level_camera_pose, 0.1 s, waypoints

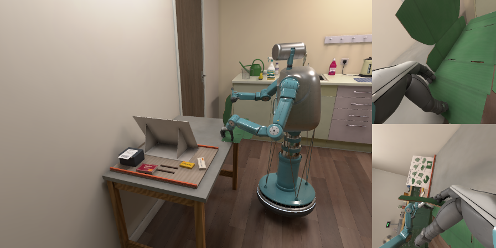R 387 574 1924, 18 -21 -96, -82 51 -27, 96, tips 15 -12 123, 21 104 125, 5 107 125. L 282 753 1581, 15 98 14, 59 3 -81, 66, tips 16 -6 124, 21 -87 125, 5 -85 124. Base. Camera 771, -2 37 93, 100 6 0
R597643731518479404418551473096t500500500i500500500m500500500 L571688645515598514559503419066t500500500i500500500m500500500 B500500500

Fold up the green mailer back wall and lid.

R607651726516489402408535481096i500501500m498498501 L571692645516598513560501420068t498498500m498493502
